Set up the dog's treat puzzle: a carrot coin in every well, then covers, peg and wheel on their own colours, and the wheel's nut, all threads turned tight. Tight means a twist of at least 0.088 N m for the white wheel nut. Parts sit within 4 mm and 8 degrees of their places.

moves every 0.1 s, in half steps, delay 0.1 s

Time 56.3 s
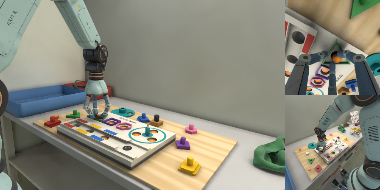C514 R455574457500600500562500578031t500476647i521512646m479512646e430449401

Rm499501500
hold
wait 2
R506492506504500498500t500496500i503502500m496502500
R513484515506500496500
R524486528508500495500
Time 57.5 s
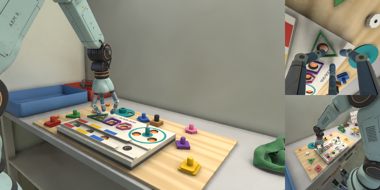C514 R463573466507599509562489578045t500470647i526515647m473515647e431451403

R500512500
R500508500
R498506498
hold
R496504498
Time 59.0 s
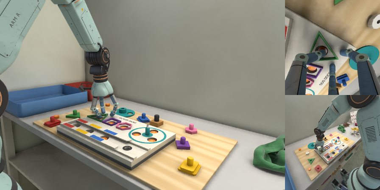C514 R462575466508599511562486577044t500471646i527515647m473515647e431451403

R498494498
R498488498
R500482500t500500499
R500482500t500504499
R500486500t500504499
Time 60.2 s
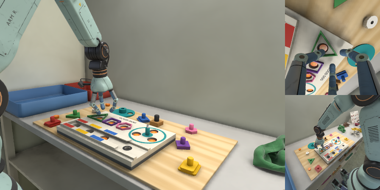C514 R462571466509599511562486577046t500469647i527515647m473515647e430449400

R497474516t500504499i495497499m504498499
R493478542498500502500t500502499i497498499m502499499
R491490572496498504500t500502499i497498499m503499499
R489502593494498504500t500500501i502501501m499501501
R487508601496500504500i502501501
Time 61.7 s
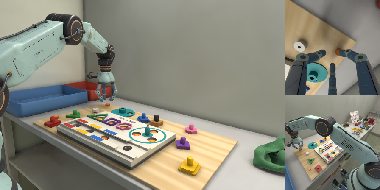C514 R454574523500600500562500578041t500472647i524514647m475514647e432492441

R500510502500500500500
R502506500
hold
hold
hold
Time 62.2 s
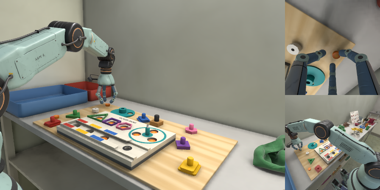C514 R454577525500600500562500578041t500472647i524514647m475514647e432495443

hold
R500512502
R500524502t500507500i494497500m505497500
R500526500t500504499i498499499m502499499
R500522500t500504499i496497499m504497499
R500512500t500505500i496497500m504497500
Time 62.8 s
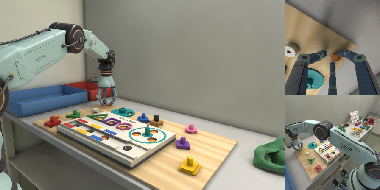C514 R454581525500600500562500578034t500476647i521512647m478513647e432497443

Rt500504501i497498501m507496501
Rt500504500i496498500m503498500
Rt500501499i498499499m501500499
Rt500502499i496498498m503499498
hold
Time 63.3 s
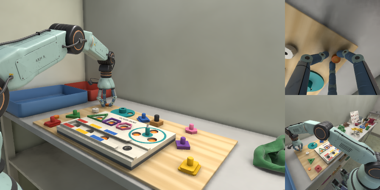C514 R454582525500600500562500578026t500481646i519510647m481510647e432498444

hold
hold
hold
hold
R500484498
R499468492
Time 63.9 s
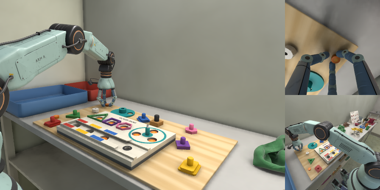C514 R454581525500600500562500578024t500482646i519509646m481510646e432497443

R494456469
R490454445
R486464421
R485480405
R484488397
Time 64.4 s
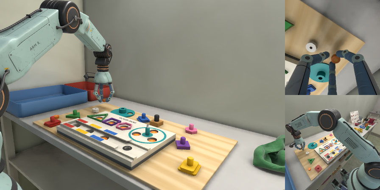C514 R452572511500600500562499578024t500482646i519509646m481510646e431480435

R482492394
R480496394
R482496396
R482496396
R482494396
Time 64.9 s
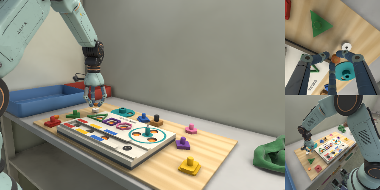C514 R446570483500600501562499578024t500482646i519509646m481510646e428458415

R482494396
R482494396
R482496396
R483496399
R485498405
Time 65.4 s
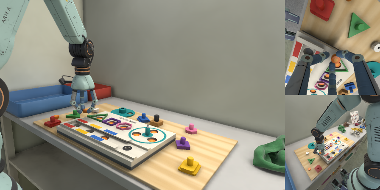C514 R441569455500600501562499578024t500482646i519509646m481510646e424446396

R484502415
R487508431
R490514445
R494516469
R497516488
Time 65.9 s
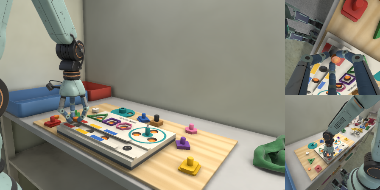C514 R438571436500600500562500578024t500482646i519509646m481510646e421441383

R500512498
hold
R500502500
hold
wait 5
Rt500498500i498500499m502500499
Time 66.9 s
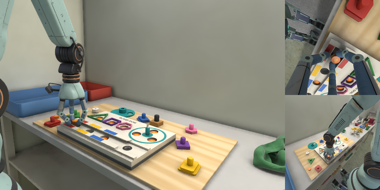C514 R438573435500600500562500578024t500483645i519509646m481510646e421441384

Rt500494501i501502500m499501500
Rt500491501i504504500m497503500
Rm496503500
Rt500493501i503503500
Rt500494501
hold
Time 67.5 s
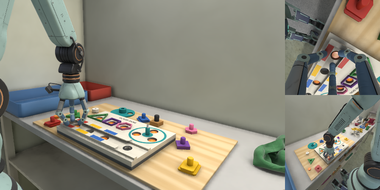C514 R438573435500600500562500578036t500475646i523513646m477513646e421441384

Rt500496501
Rt500498501
Rt500501500
Rt500502500
Rt500502500
Rt500502500
hold
Rt500501500
R500496502t500501500
R496482506498500502500
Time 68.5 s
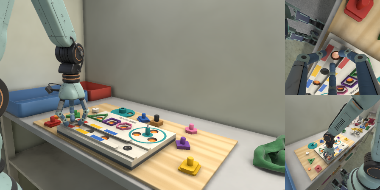C514 R438573435500600500562500578037t500474647i523514646m477513646e421441384

R485474519496500504500t500498500i502501500m499501500
R463480541494500506500
R445492560491500507500
R436500574489500507500
R430504581489500509500
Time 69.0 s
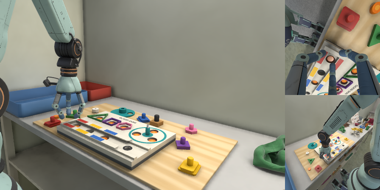C514 R430568443496600495562506578040t500472647i525514646m476514646e421442387

R426508583491500509500
R428510579491500509500
R434510573491500509500
R443514566491500509500
R456520551491500509500
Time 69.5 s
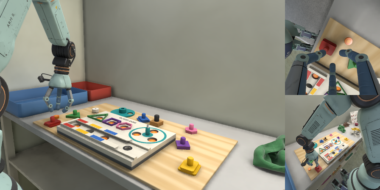C514 R411570464489598485561518577041t500472647i525515646m476514646e419451408

R469524536491500509500
R485524519
R495518508498500504500
R498510502
R500504500
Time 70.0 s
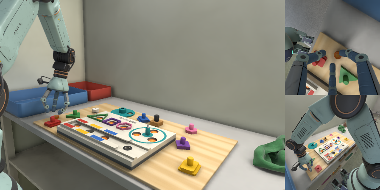C514 R404576472483596479560527575041t500472647i525515646m476514646e417459419

hold
hold
R500512500
R498524500t500506500i495497500m505497500
R498528500t500512500i490494500m510494500
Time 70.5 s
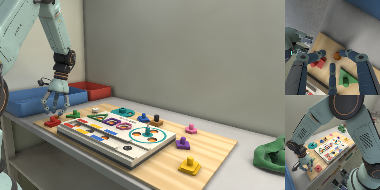C514 R404578472483596479560527575041t500472647i525515646m476514646e417459420

R500522500i490494500
R502512500t500503499i496497499m504497499
Rt500500498i498500498
Rt500499499
Rm502501499
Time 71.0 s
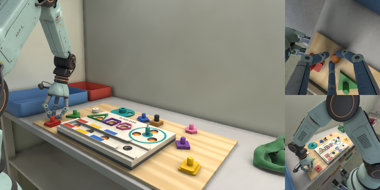C514 R404582472483596479560527575024t500482645i519509646m482508646e417461422

hold
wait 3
R500484498
R504466494
R520452479
R539448463
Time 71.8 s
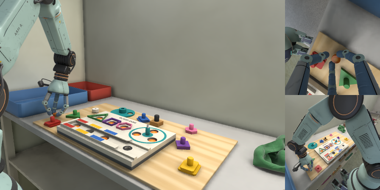C514 R406576470483596479560527575024t500481646i519510646m481509646e418458418

R556462444
R571478431
R578490426
R578498424
R578500426
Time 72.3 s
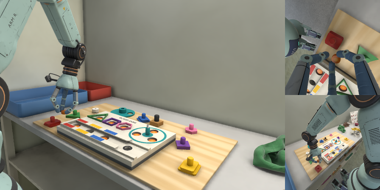C514 R422570454483596479560527575024t500481646i519510646m481509646e423450405

R578500426
R578500426
R578500426
R573502429
R567504435
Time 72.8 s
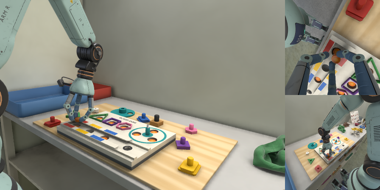C514 R443570434482596479560527575024t500481646i519510646m481509646e427446394

R556508448
R541512461
R524516478
R509518493
R502514500
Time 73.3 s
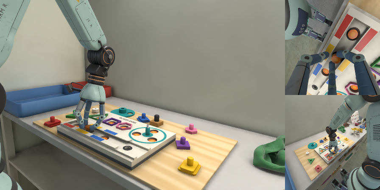C514 R454573423483596479560527575024t500481646i519510646m481509646e430445391

R500506502
R500502500
hold
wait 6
Rt500499500i498500500m502501500
Rt500496500i501502500m499502500
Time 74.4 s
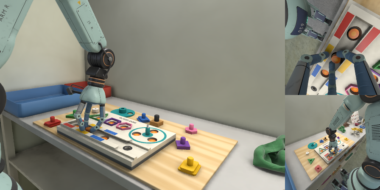C514 R454574423483596479560527575024t500481646i519510646m481509646e431446392

Rt500493501i503503501m496504501
Rt500493501i503503501
Ri503502501
Rm498501500
hold
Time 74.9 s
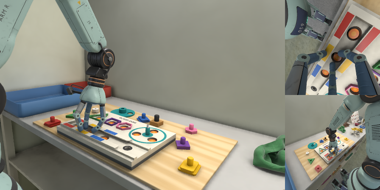C514 R454574423483596479560527575035t500474646i522513647m478513647e431446392

hold
hold
R498484502t500501500i498499500m501499500
R494470504t500505499i494496498m506497498
R475468516504500496500t500501500i499499500m501500500
R451476533508500495500
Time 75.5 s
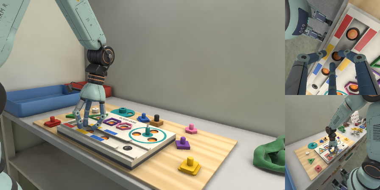C514 R453571423483596479560527575034t500475646i521512647m478512646e430445390

R432486547509500493500m498501501
R422494556509500493500i501501500
R418498558508500495500
R418498556510500495500
R418500558510500495500
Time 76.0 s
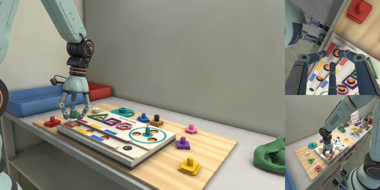C514 R436567436490598486561517577034t500475647i521512647m478513647e423442388

R418502558510502495500
R424504553508502495500
R434508547508500495500
R447514538510500495500
R460520527510500495500
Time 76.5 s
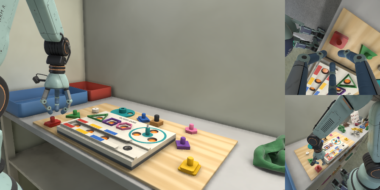C514 R415568451496600494562507578034t500475647i521512647m478513647e418443393

R477520514508500497500
R492518505504500498500
R500512502502500498500
R500506500
hold
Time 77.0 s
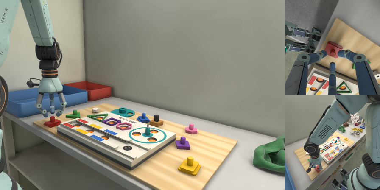C514 R410573455500600500562500578034t500475647i521512647m478513647e417445397

hold
hold
R500512502
R500524502t500505500i496498500m504497500
R500526502
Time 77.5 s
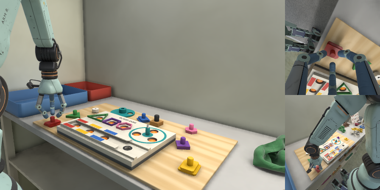C514 R409574455500600500562500578034t500475647i521512647m478513647e416445398

R500520500t500505500i496498500m505497500
R500510500t500505500i496497500m505498500
R500504500t500505500i496497500m505498500
Rt500505500i496497500m505497500
Rt500505500i495498500m505497500
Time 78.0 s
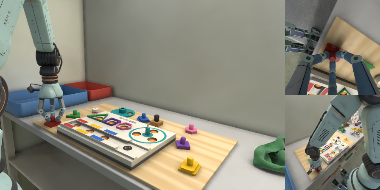C514 R409578455500600500562500578018t500483647i515509647m485509647e416447402

Rt500503500i498499500m505497500
Rt500503499i496498498m504498498
Rt500507496i490494494m510494494
Rt500512493i484491490m515491489
R500498500t500513493i483490490m516490489
R500482500500506500500m516491490
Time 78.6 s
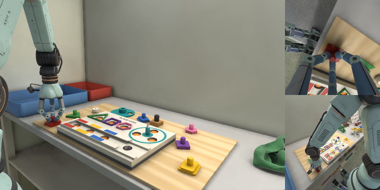C514 R409578456500600500562500578013t500486646i513508646m488507647e416447402

R504466496500514500500
R519452485500524500500
R536446473500532500500i484490491
R557458458500536500500
R572474447500536500500
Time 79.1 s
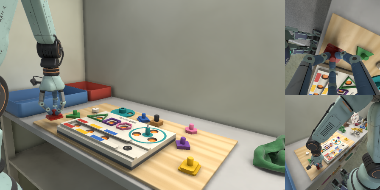C514 R415567451500600500577500564012t500486646i513507646m488507646e418442388

R578488444500536500500
R580496442498536500500
R581498440498536498500
R580498442498536498500
R580498442500536498500
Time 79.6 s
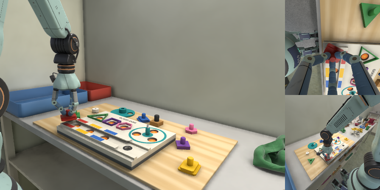C514 R434565437499600500593500538012t500486646i513507646m488507646e419439378

R583498440500538498500
R580498442498536500500
R580498442498536500500
R580498442498536498500
R580498442498536498500
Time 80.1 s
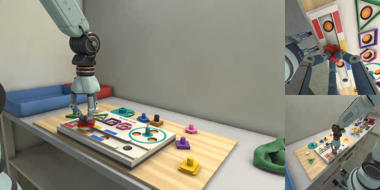C514 R456564421499600501600501504012t500486646i513507646m488507646e418438374

R582498442498536498500
R584500442498538498500
R582500442498536500500
R582498444498536500500
R578500444498536498500m515492491
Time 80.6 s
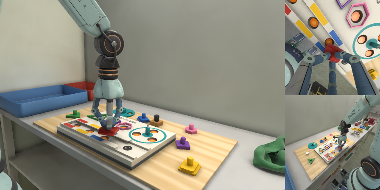C514 R478563405499600501596501470012t500486646i513507646m488507646e422439377

R572506449498536498500
R559512458498536498500
R547516467498534500500
R528518480498528500500
R511518493500518498500
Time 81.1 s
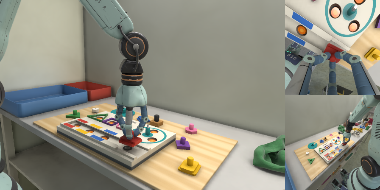C514 R495565392499600500580501440012t500486646i513507646m488507646e433442378

R502512498500510498500
hold
hold
R500500502
hold
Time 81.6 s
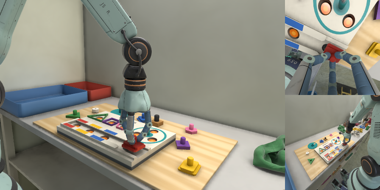C514 R497568391500600500574500433012t500486646i513507646m488507646e436443379

hold
R502508498502496498500
R502514498504494496500
R500516500i485489490
R500514500502498500500
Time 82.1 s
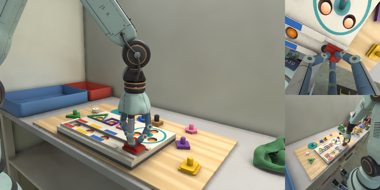C514 R497570391501600502576500435012t500486646i513507646m488507646e437444379

hold
hold
hold
R489500507
R481498515
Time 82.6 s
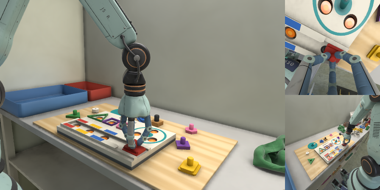C514 R497571391501600503576501435012t500486646i513507646m488507646e438444379

R470498524
R460500531
R449500540
R440500548
R434500551
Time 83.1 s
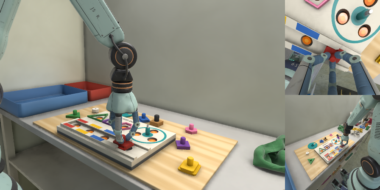C514 R486571400501600502576500435012t500486646i513507646m488507646e432442380

R430500555
R430500555
R428500555
R430500555
R428500557
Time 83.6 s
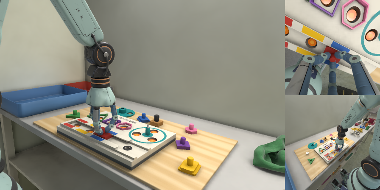C514 R465571417502600502576500435012t500486646i513507646m488507646e423440379

R428502557
R430502555
R434500551
R440500548
R449502540
